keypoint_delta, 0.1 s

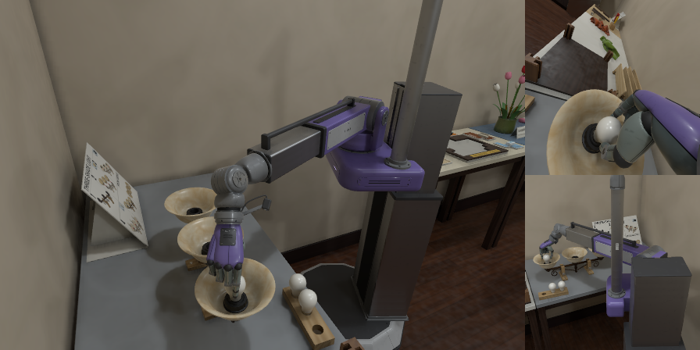R -54 539 539, 1 100 0, 0 0 -100, 20, tips 11 19 122, 17 75 123, 6 34 81, -8 30 73, -17 31 65. Base. Camera 726, 1 44 90, 100 -1 0

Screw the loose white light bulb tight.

R501498499505501485491501517t508522494i501479496m500499496r500499496l501499496 B500500500
